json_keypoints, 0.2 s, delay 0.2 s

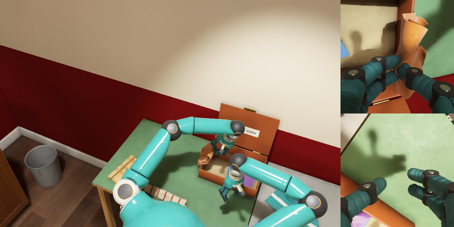R 381 -126 142, 0 0 -100, -76 65 0, 26, tips 0 -22 145, 12 21 146, -12 21 146. L 591 38 149, 8 36 -93, -8 93 35, 0, tips 0 8 147, 12 -5 148, -12 -5 148. Base. Camera -437 -284 1336, 65 38 -66, 51 -86 0
{"right": {"points": [381.6, -125.9, 262.0, 398.9, -140.8, 142.0, 363.5, -110.9, 142.1], "thumb": [0.0, -22.4, 145.2], "index": [11.5, 20.9, 146.2], "middle": [-11.5, 21.3, 146.4]}, "left": {"points": [581.5, -4.6, 260.5, 590.2, 47.6, 152.3, 591.9, 29.0, 145.3], "thumb": [0.0, 8.1, 146.6], "index": [11.5, -4.7, 147.7], "middle": [-11.5, -4.5, 147.5]}, "base": [0.0, 0.0, 0.000]}

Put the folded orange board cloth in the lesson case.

{"right": {"points": [381.6, -126.0, 262.0, 398.8, -140.7, 141.9, 363.6, -111.0, 142.1], "thumb": [0.0, -23.0, 145.3], "index": [11.5, 20.8, 146.2], "middle": [-11.5, 22.0, 146.5]}, "left": {"points": [582.9, -37.8, 230.5, 593.0, 20.4, 125.5, 594.6, 2.2, 117.5], "thumb": [0.0, -9.6, 138.1], "index": [11.5, 10.4, 140.9], "middle": [-11.5, 9.1, 141.0]}}
